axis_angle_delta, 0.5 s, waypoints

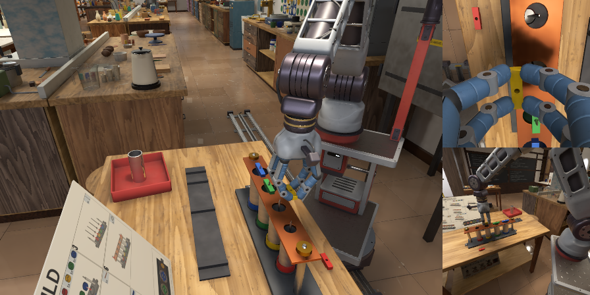R 830 43 177, 0 0 -100, 69 -73 0, 7, tips 19 -12 146, 18 11 146, -18 13 146, -18 -10 146. Base. Camera 1343 219 572, -71 -51 -48, -57 82 -2

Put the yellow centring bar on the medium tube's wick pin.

position: 1.8 -1.7 -0.5; rotation: -0.55 0.27 -0.79 0.5; gripper: 0.0; thumb: 0.0 0.9 -0.4; index: 0.0 -1.4 -0.6; middle: 0.0 -1.4 -0.6; ring: 0.0 1.5 -0.7
base: 0.0 0.0 0.0
